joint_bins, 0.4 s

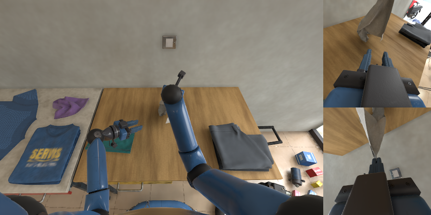R joints -25 22 111 -23 -90 -147, 634 -60 1120, 73 -10 -67, 25 96 13, 2. L joints 13 -4 106 60 -75 -68, 522 130 973, 54 -73 -42, -80 -59 1, 34. Torso joints 737. Base. Head 0 52. Camera 106 0 1656, 62 0 -78, 0 -100 0

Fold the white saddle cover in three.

133 111 163 161 110 160 1 119 111 135 117 141 127 92 128 128 128 128 128 128
